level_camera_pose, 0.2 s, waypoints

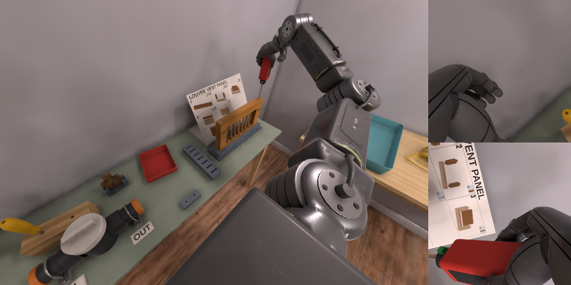R 239 241 708, 34 83 44, -80 1 59, 35, tips 10 14 104, 17 61 105, 3 62 105, -11 63 102, -24 63 92. L -573 224 12, -9 99 11, 62 14 -77, 63, tips 13 -2 104, 18 -77 105, 4 -77 105, -11 -77 102, -23 -76 91. Base. Head -44 47. Camera 1438, 0 74 68, 100 0 0
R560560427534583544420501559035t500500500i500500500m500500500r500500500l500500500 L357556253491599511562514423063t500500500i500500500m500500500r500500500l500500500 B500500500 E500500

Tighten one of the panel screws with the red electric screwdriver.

R560561427534583544419501559021t507546478i500475491m501486496r501493499l501497500 L357556253492599511562514423063t501501500l500498499
